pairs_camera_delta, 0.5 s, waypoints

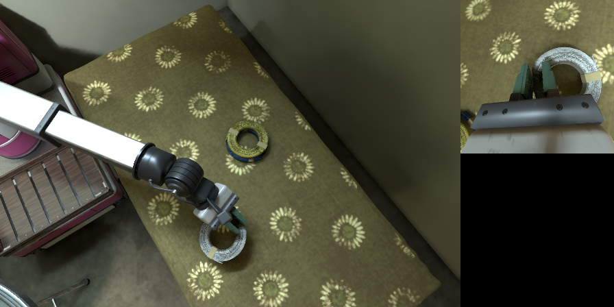R 15 175 723, 65 66 38, -60 75 -27, 19. Camera 1571, 1 -33 -94

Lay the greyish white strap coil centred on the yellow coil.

position x=+2 y=-11 z=-5 rotation rx=+0.1 ry=-0.1 rz=-0.5 grip=-4
